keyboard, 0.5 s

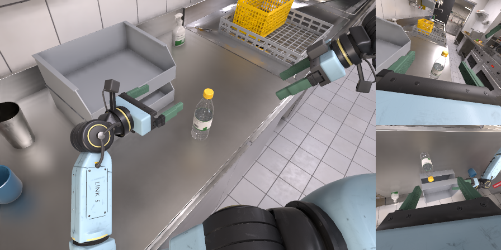R 267 346 450, -59 79 13, -38 -14 -91, 90. L -29 434 463, 63 13 77, 78 -11 -62, 110. Camera 698, 7 75 65, 100 -10 0

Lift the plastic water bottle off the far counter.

R> a48 f34 w23 k5 l19 x17 L> d49 f34 w21 i1 e1 j3
